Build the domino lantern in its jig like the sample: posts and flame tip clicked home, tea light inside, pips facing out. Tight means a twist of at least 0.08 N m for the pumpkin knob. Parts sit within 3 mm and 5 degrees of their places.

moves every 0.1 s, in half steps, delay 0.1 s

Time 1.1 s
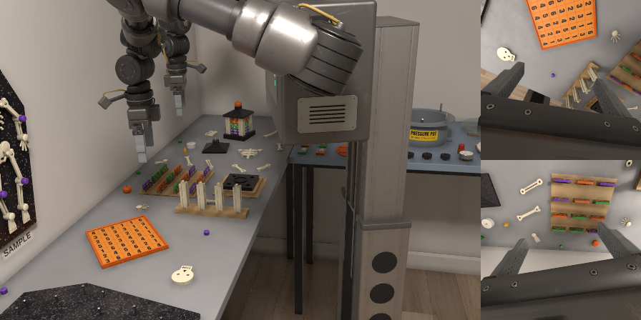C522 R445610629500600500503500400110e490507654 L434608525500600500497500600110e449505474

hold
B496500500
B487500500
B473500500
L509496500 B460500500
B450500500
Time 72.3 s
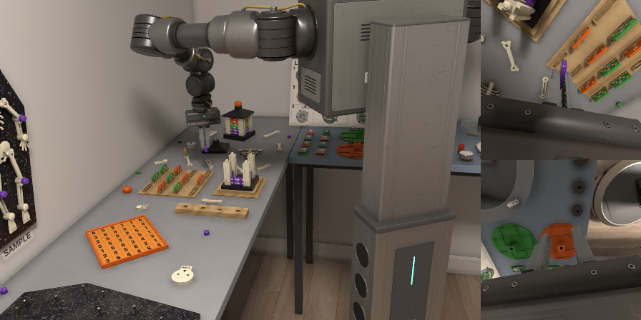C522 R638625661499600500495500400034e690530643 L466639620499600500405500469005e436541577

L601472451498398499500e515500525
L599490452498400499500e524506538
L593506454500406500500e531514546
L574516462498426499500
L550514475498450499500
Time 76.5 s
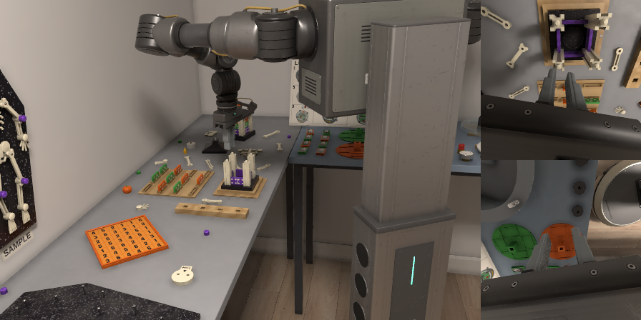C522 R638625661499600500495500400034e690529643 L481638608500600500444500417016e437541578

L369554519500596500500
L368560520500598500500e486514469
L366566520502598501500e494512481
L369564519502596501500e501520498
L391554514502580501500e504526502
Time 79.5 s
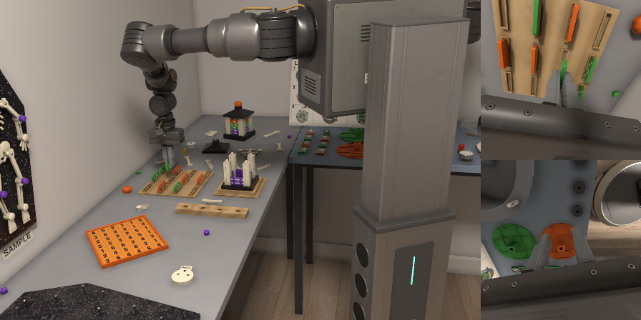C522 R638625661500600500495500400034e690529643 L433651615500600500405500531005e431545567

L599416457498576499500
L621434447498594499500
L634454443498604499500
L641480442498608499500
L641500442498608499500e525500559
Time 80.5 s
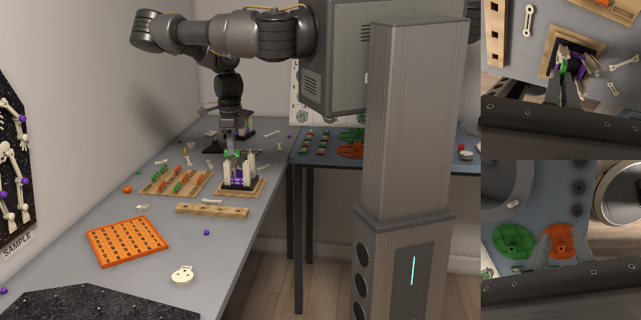C522 R638625661499600500495500400034e689529643 L488637592499600500521500598005e436538577

L509502495
hold
hold
hold
L502508501499498502500
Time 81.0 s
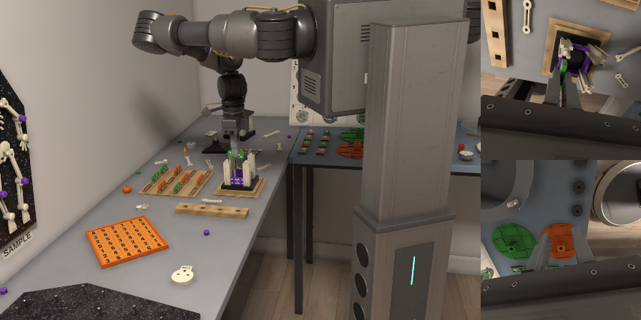C522 R638625661500600500495500400034e689529643 L490637591500600500527500596005e437539579

L500516500
L500526500
L500532500
L501548498
L500558500
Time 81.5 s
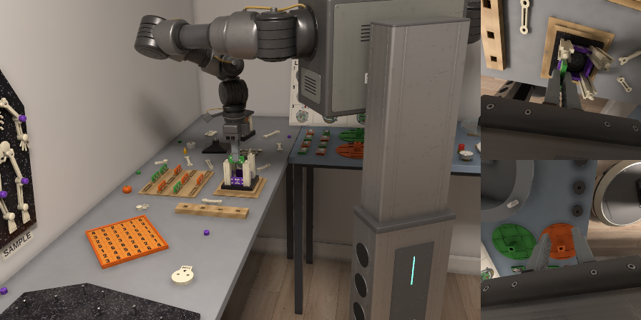C522 R638625661500600500495500400034e690529643 L490643591500600500526501597005e438543580

L500554500
L500540500
L500528500e504516502
L500518500
L500508500
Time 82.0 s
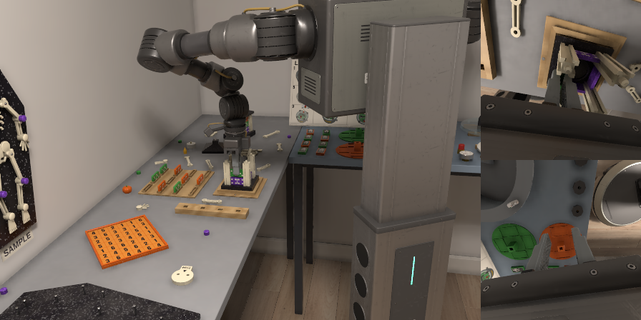C522 R638625661500600500495500400034e690529643 L490654591500600500526501597005e439552580

hold
hold
L499502497500500500511
hold
hold
L500500500
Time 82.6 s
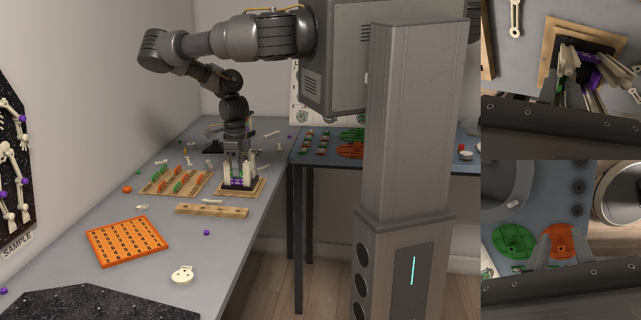C522 R638625661499600500495500400034e689529643 L490654591500600500526500597016e439552580

L502486501
L502462501
L500434500
L500414500
L492422503500494500500
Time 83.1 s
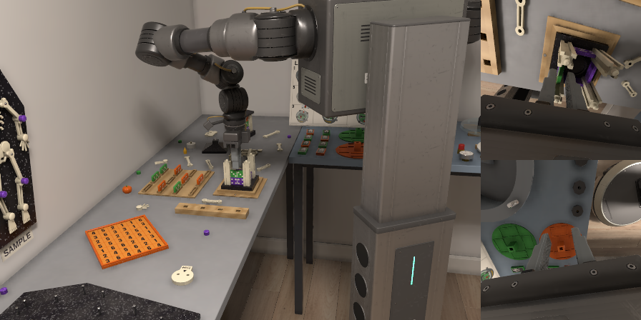C522 R638625661500600500495500400034e689529643 L490645591500600500526500597016e438547580

L480454508500488500500
L457486515500474500500
L430502526500456500500e470488448
L405512536500440500500e468492438
L389522542500432500500
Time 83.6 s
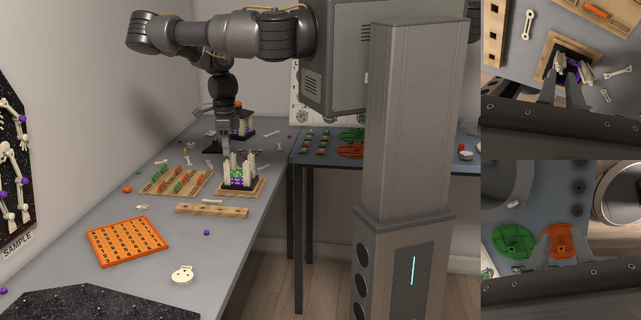C522 R638625661499600500495500400034e690529643 L480638595500600500504500600016e434539573

L385530544500430500500
L383538544502428501500
L384544546501426503500
L382548545501426503500
L382548547502426501500
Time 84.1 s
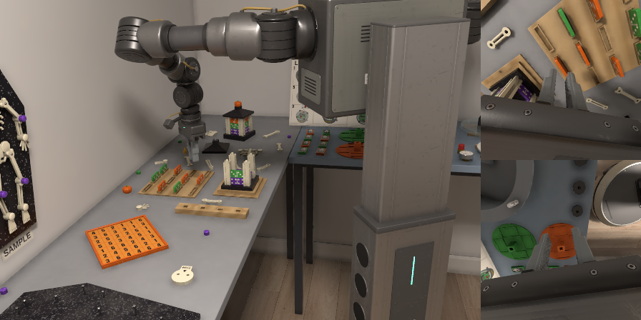C522 R638625661499600500495500400034e690529643 L452646606500600500446500584016e428542562

L382548545502428501500
L388546543502430501500
L396542541500436500500
L415534534499446502500
L440524527501462503500
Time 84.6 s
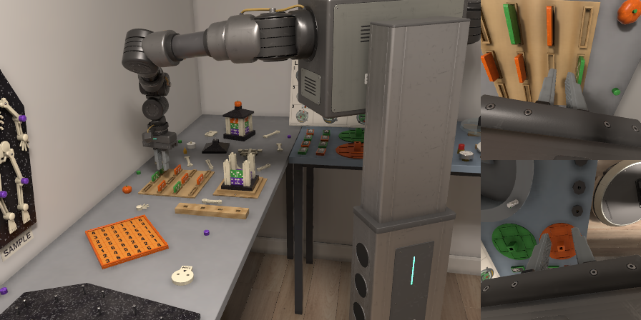C522 R638625661500600500495500400034e690529643 L424657616501600499408501539016e431550566

L468514516501478503500
hold
hold
L500500500
hold
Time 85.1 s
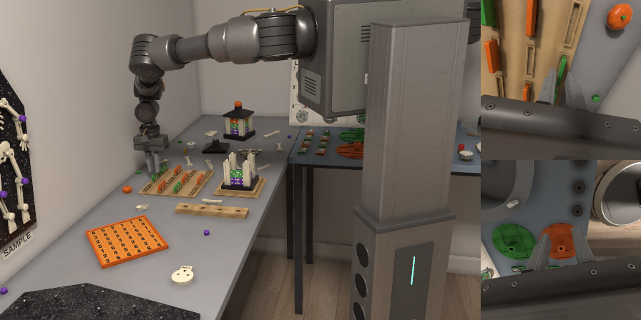C522 R638625661500600500495500400034e690529643 L418660619500600500403500526016e434554571

L500502500
L502510501
L502516501501500498500
L502522501
L500522500
L500518500
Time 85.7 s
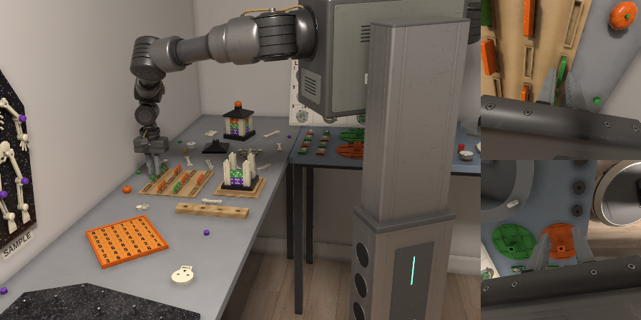C522 R638625661500600500495500400034e690529643 L418663619500600500404500526016e435556572

L500510500500500500484
L500506500
L500502500
hold
L500500500
